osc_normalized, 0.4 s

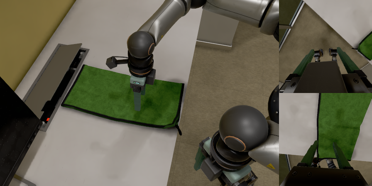R 448 -375 91, 1 0 -100, -70 -71 -1, 52. L 473 -31 213, 0 0 -100, 0 -100 0, 80. Camera 708 74 798, -30 -53 -79, -86 50 0

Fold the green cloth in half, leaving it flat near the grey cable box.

[-0.169, 0.273, -0.041, 0.000, -0.004, -0.001, 0.52, 0.000, 0.000, 0.000, 0.000, 0.000, 0.000, -1.00]
